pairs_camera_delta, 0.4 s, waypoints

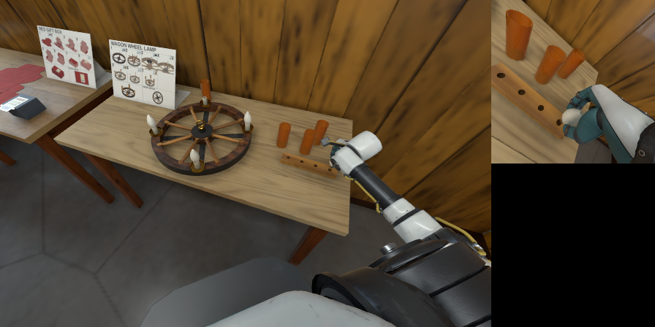R 358 -12 804, 0 62 78, 26 -76 60, 28, tips 15 23 124, 24 66 126, 6 66 125, -10 40 62, -21 39 56. Base. Camera 1503, 0 -62 -78

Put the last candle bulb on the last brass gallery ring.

position x=+16 y=-92 z=-23 rotation rx=-0.3 ry=-15.4 rz=-19.5 grip=-15 thumb thumb_x=+1 thumb_y=+12 thumb_z=-3 index index_x=-2 index_y=-7 index_z=-2 middle middle_x=+0 middle_y=-5 middle_z=-2 ring ring_x=+0 ring_y=+0 ring_z=-4 little little_x=+0 little_y=+1 little_z=-3 | base forward=+0 left=+0 turn_left=+0.0
